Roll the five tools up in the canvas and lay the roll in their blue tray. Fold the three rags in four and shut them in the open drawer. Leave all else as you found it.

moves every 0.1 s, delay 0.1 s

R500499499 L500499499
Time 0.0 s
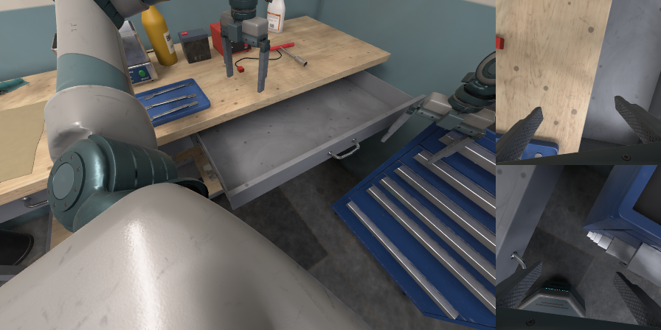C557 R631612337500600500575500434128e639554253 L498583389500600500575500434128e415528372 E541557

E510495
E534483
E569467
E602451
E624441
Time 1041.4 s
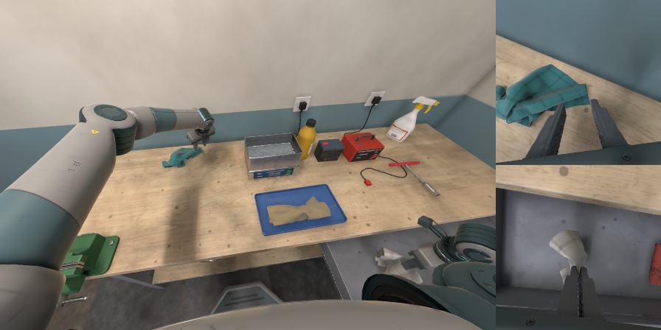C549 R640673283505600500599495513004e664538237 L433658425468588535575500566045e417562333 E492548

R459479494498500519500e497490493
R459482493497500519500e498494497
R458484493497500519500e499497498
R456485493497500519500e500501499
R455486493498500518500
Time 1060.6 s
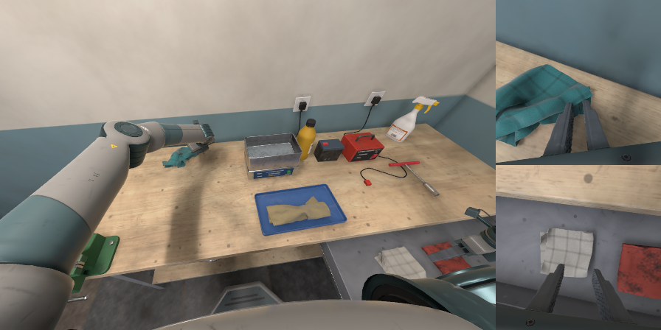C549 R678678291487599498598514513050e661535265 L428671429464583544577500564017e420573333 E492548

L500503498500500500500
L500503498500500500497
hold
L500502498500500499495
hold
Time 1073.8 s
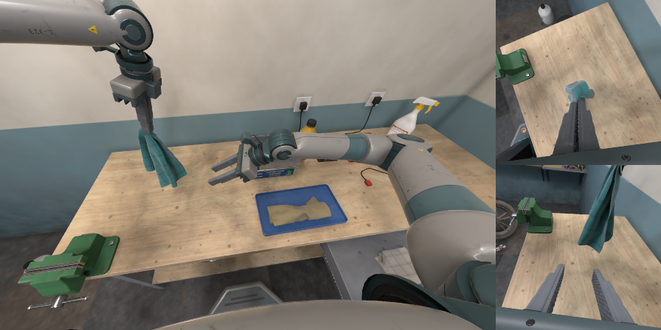C549 R468618342418557503505501600050e608585335 L422582358470595503513500599002e378506301 E492548

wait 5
R501499499
hold
hold
hold
R495501499500499501500 L498499496
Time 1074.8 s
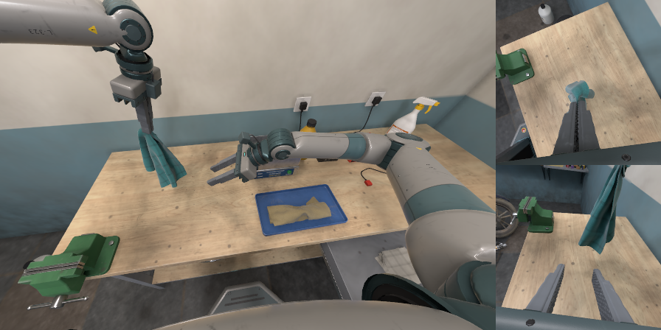C549 R468618342418557503504500600050e607584335 L422582358470595503513500599002e378506301 E492548

R489503499500499502500 L495499493
R483506499500498503500 L493499490
R479506499500498503500 L491499489
R475507499500497504500 L490499487e490499491
R473508499500497504497 L489499486e489499489
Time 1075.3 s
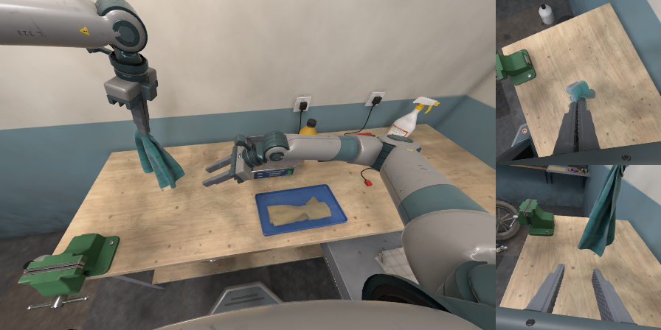C549 R462620342416555501501500600050e604587336 L420582356470595504513500599002e376507299 E492548

R471509499500497505500 L488499485
R471509499500497504500 L488499484
R470509499500497505500 L487499484
R469509499500497505500 L488499484
R469509500500497505500e474509505 L487499484
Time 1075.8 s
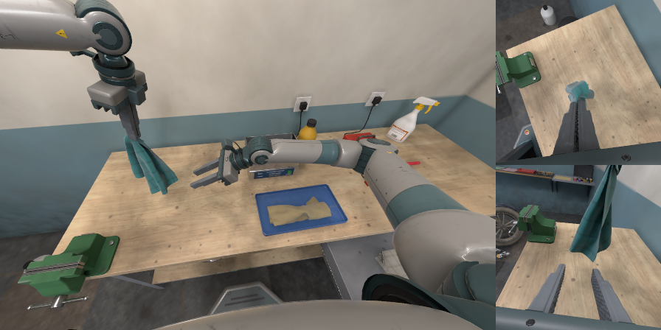C549 R450624342413550497497501600047e594592339 L415582350470595504513500599002e371506294 E492548

R470508500500497505500 L488499484
R472508500500497504500 L489499485
R474508500500497504500 L490499486
R476507499500498504500 L491499487
R479506499500498504497 L492499488
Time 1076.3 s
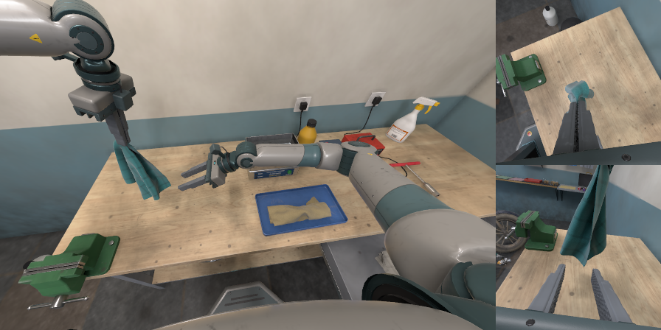C549 R438628343411544492492501600047e584596341 L410582344470595504513500599002e365507288 E492548

R483505499 L494499490
R487503499501499502500 L496499492
R492501499 L498499494
R497500499500499501500
hold
